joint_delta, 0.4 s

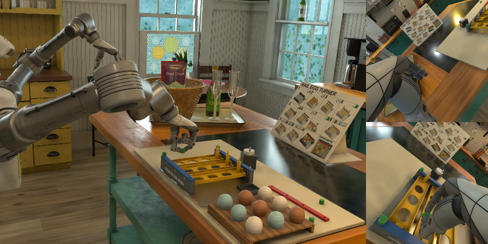R joints 113 72 -109 126 65 -57 86, 637 -208 107, 1 0 -100, 100 0 1, 1, tips 18 38 122, 19 63 123, 7 49 68, -11 46 60. L joints 68 88 -22 117 100 -90 31, 543 360 296, 0 -1 -100, -94 34 0, 104, tips 9 10 133, 25 -112 135, 6 -113 135, -11 -113 131. Torso joints 569. Base. Camera 55 -1334 561, 44 86 -27, 89 -44 4

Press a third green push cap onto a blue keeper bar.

R503641476528525528372499t503528486i505475484m500499501r500499500 L501499499499499499500500 B500500500
